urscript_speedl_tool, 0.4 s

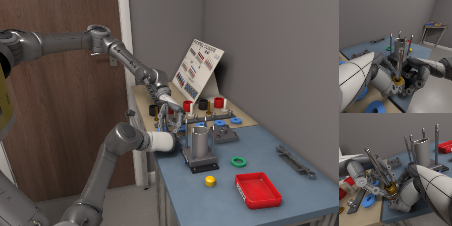R -17 484 810, 12 59 80, 99 0 -15, 27, tips 13 19 134, 17 77 135, 7 48 68, -11 47 60. L -13 453 819, -25 79 -55, -92 -1 40, 17, tips 14 -25 134, 17 -69 135, 7 -48 76, -11 -44 68. Base. Camera 500, -1 42 91, 100 2 0

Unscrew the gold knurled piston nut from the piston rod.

speedl(in_tool([-0.001, 0.001, 0.000, 0.00, 0.00, 0.00]), a=5) # right
rq_move(224) # right
set_thumb([0.000, 0.000, 0.000]) # right
set_index([0.000, 0.000, 0.000]) # right
set_middle([0.000, 0.000, 0.000]) # right
set_ring([0.000, 0.000, 0.000]) # right
speedl(in_tool([0.003, 0.004, 0.002, 0.26, 0.02, -0.33]), a=5) # left
rq_move(248) # left
set_thumb([0.000, 0.000, 0.000]) # left
set_index([0.000, 0.000, 0.000]) # left
set_middle([0.000, 0.000, -0.009]) # left
set_ring([0.000, -0.003, -0.009]) # left
set_base([0.000, 0.000, 0.002])
